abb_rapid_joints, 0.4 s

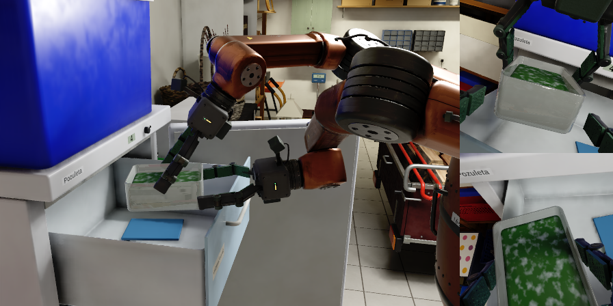R joints 113 20 -98 44 -75 59 33, 767 120 265, 56 15 -81, 27 -96 0, 109. L joints 107 38 -102 107 -154 93 118, 701 102 234, 96 26 -13, 26 -97 1, 136. Torso joints 639. Camera 470 872 573, 20 -93 -31, -98 -21 0
T_ROB_R: MoveAbsJ [113.1,19.7,-97.8,43.5,-74.9,59.4,32.6], vmax, fine, tool0;
T_ROB_R: g_MoveTo 109.3;
T_ROB_L: MoveAbsJ [107.4,38.0,-102.0,106.8,-153.7,93.2,118.0], vmax, fine, tool0;
T_ROB_L: g_MoveTo 136.1;
Set_torso [639.0];

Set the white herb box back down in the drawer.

T_ROB_R: MoveAbsJ [107.3,21.5,-96.0,43.2,-74.1,54.8,21.5], vmax, fine, tool0;
T_ROB_R: g_MoveTo 94.7;
T_ROB_L: MoveAbsJ [118.3,32.1,-108.8,114.8,-142.5,98.7,129.6], vmax, fine, tool0;
T_ROB_L: g_MoveTo 138.0;
